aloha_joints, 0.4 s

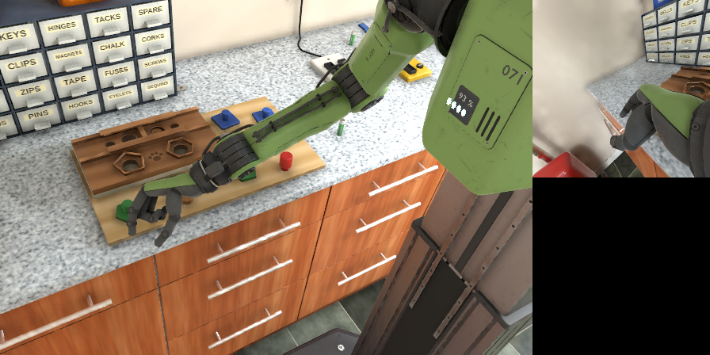R joints -21 29 102 -25 94, 451 -306 989, 59 46 -67, 62 -78 1, 25, tips 15 19 124, 15 75 125, 6 43 74, -10 40 66. Torso joints 927. Base. Camera 569 260 1722, -38 -59 -71, -88 47 8
[-0.371, 0.510, 1.787, -0.430, 1.633, 0.26, 0.015, 0.019, 0.124, 0.015, 0.075, 0.125, 0.006, 0.043, 0.074, -0.010, 0.040, 0.066, 0.927, 0.000, 0.000, 0.000]

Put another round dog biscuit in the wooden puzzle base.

[-0.509, 0.769, 1.648, -0.183, 1.859, 0.25, 0.014, 0.019, 0.124, 0.015, 0.075, 0.125, 0.007, 0.043, 0.074, -0.010, 0.040, 0.066, 0.927, 0.000, 0.000, 0.000]
